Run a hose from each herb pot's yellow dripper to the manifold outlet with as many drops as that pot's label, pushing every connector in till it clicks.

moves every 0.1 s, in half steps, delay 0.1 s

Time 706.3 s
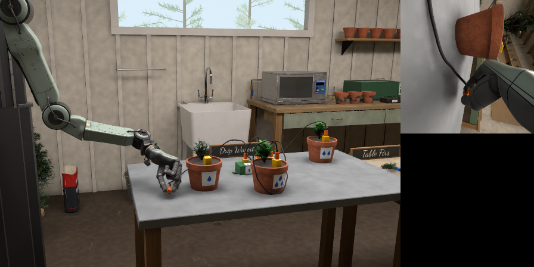C512 R472627584504565424600492498003t516540648i522570650m508553576r486551568e361560603

R508446477526498502500t501514496i502486495
R508448477532498502500t501516495i502483494
R514448479534496503500t502519494i503480493
R515452483536496503500t503521493i502478491
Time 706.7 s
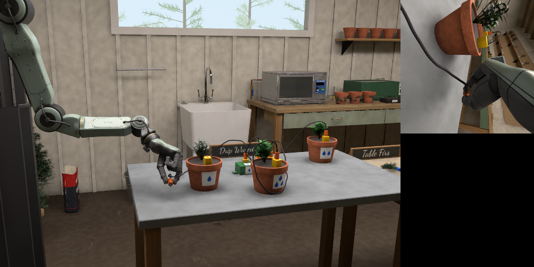C512 R474617579504579438600494498002t515540648i523570650m508554576r486552567e356562599

R517454485536496501500t505524492i503476490
R517456485536496501500t506527490i503474488
R521456488536496503500
R523456490536496503500t507525491i500476489
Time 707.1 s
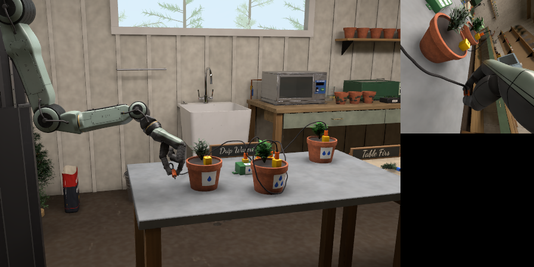C512 R477607577504592462600495500000t512542647i526568650m508554576r486552567e359561595

R525458492536496503500t511522493
R527460494538496503500
R528462496538496501500t516520494i500476489
R528464496536496501500t516518495i500479491m500500499
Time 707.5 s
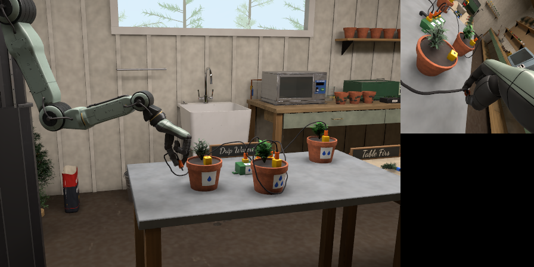C512 R483598577503599488600497503000t506546645i526568650m508554576r486552567e367559590

R530466498536496503500t516516496i501481492
R532468502536496503500t516515496i503484494
R534472505536496503500t512513497i499487495r500500499
R536474507538496503500t510511497i500489496
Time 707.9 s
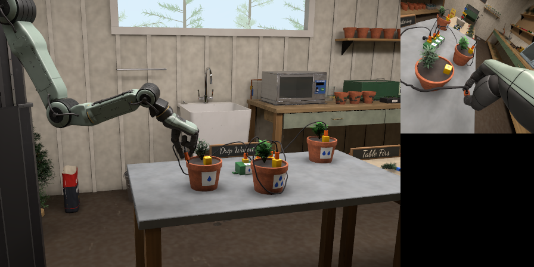C512 R489590578502599516600497505001t511541647i523569650m508554575r486552567e377554584

R537476509538496501500t506516496i501486495
R537482509536496501500t504519494i502483493
R539488515536496501500t503522493i503480492r500500501
R541492519534496501500t504524492i504478491
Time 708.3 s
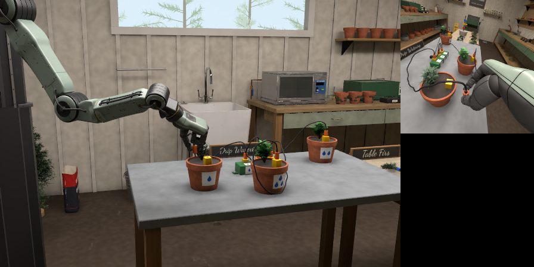C512 R497585581499591542600497508003t516539648i522570650m508554575r486552567e387547577

R542498525528498502500t505527490i504475489
R544506531522498502500t506527490i503474489
R539516537514498499500i499476489
R534520535506500498500t510523492
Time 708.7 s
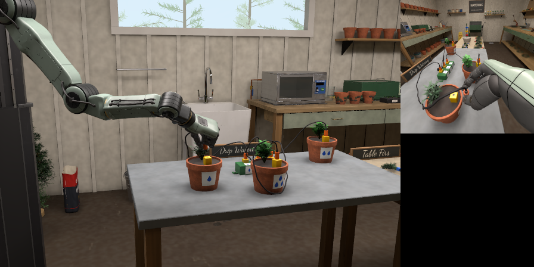C512 R506584587496579561599497511000t511544647i529568650m508554575r486552567e398539573

R520516524502502500500
R511508513t515523492i502475489
R504504506t514521493i501478490
Rt514514496i501485494r500500499
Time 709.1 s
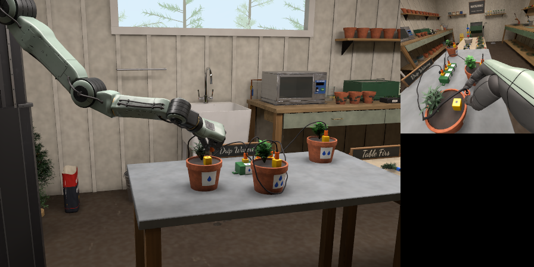C512 R512587593496577564599496510000t508543646i523568650m508554575r486552567e403535574

Rt513511498i502489496
R500502500t509513497
Ri502489496
Rt503514496
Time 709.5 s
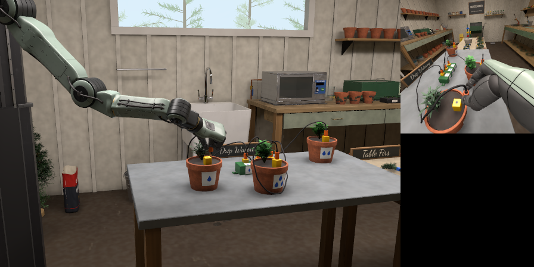C512 R512588593496577564599496510003t516539648i522569650m508554575r486552567e403535574

hold
hold
R498500506t503516495i502486495r500500501
R497502512498500500500t503517495
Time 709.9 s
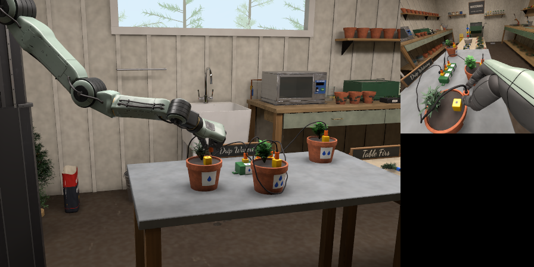C512 R512588593497577564599496510003t516539648i522569650m508554575r486552567e403535574

R494504522496500502500t503517495i502485495
R492506531494500502500
R491508533494500502500
R492508529494500502500
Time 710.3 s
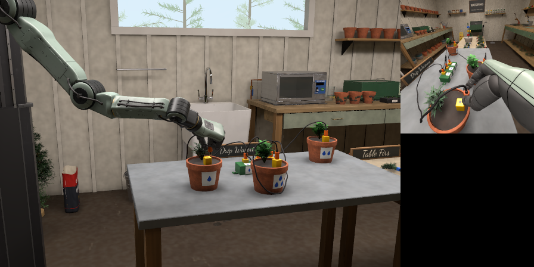C512 R511589597496579561599497510003t514540648i522569650m508554575r486552567e401537577

R494506522
R495506512
Rt503516495
hold
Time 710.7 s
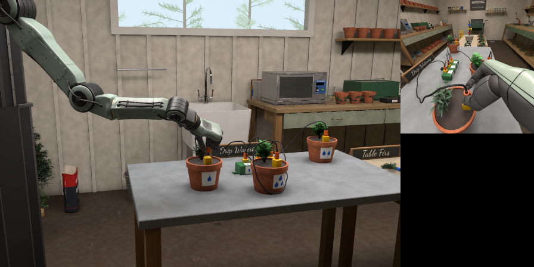C512 R509590602495580559599498510003t514540648i522569650m508554575r486552567e399540580

R500500500
hold
hold
hold
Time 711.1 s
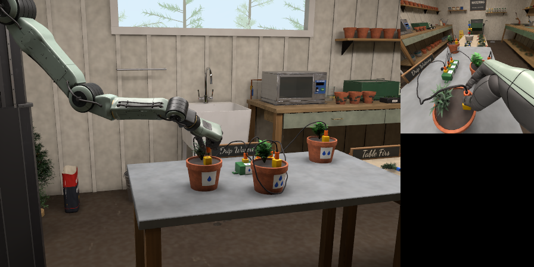C512 R509590602495580559599498510002t512540648i522569650m508554575r486552567e399540580

R502500500498500506500
R504502500497500512500
R504502502499500512500t504517495i503483493
R502504502499500508500t504515496i503485495
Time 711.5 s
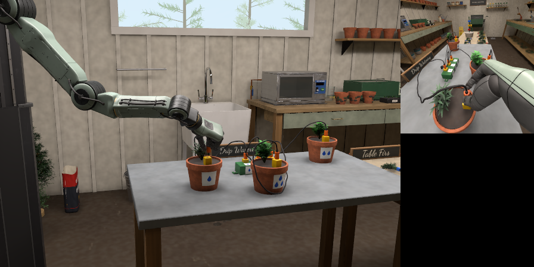C512 R509591602491581558599504510002t512540648i522569650m508554575r486552568e401538580

R502504500
R498508500i501486495
R498508500
R500508500
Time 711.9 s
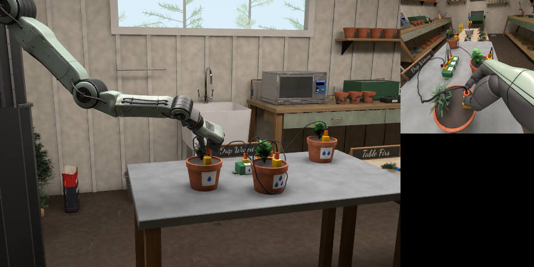C512 R509592602489581558599506510002t511540647i523569650m508554575r486552568e403536580

R500508500
R500512500t505518495i503484494
Rt505521493i503481492
R498510502500500502500t505525491i503478490
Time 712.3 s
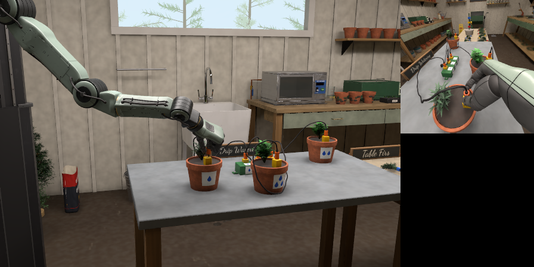C512 R510593602490581558599505510002t512540648i523568650m508554575r486552568e403536580

R500510502t505528490i503475489
Rt507532488i505473487
Rt508535486i506470485
hold
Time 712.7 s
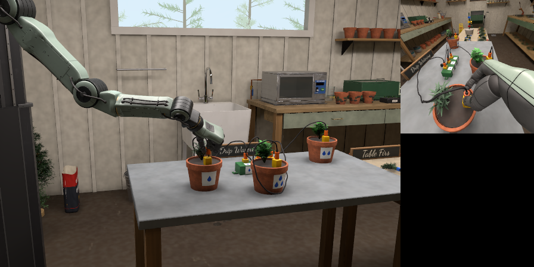C512 R510593602489581558599506510001t511540647i523567649m508554575r486552568e403536580

R500504502
R502498502t510534487i505471486
R502492502
R500486500t515529490i504475488
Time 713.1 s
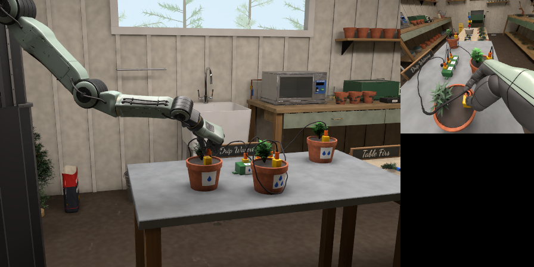C512 R510592602489581558599507510000t504543646i523565649m508554575r486552568e403536580

Rt517521494i503482492r500500499
Rt518513498i501490496m500501499
R500498500t517511499i499491496
Rm499500500
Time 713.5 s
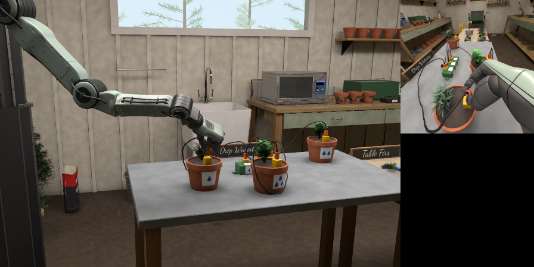C512 R509591602489581558599506510000t506544646i525567650m508555575r486552567e402537580

Rt512512497i501486494m500499501
Rt507514496i502485494
Rt504515496
Rt502516495i501486495r500500501
